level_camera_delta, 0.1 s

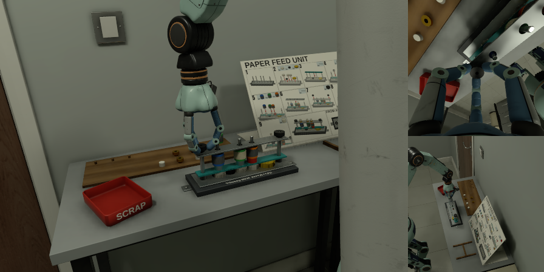R -26 250 635, 1 100 1, 57 0 -82, 22, tips 0 -18 146, 19 10 146, -15 9 146. Base. Camera 357, -2 34 94, 100 7 0

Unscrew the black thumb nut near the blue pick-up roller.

R502499499500504500487t500499500i501500500m499500500 B500500500
